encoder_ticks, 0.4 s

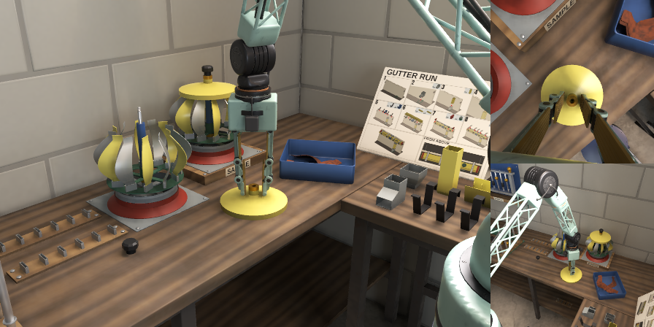R joints 18 47 109 -1 24 -146, 731 -224 836, -1 0 -100, -78 -63 1, 43. Torso joints 149. Base. Camera -42 624 1371, 64 -67 -38, -73 -69 -1
2248,2584,3289,2042,2322,385,43,149,0,0,2048

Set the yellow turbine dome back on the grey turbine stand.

2248,2584,3290,2042,2320,391,15,149,0,0,2048
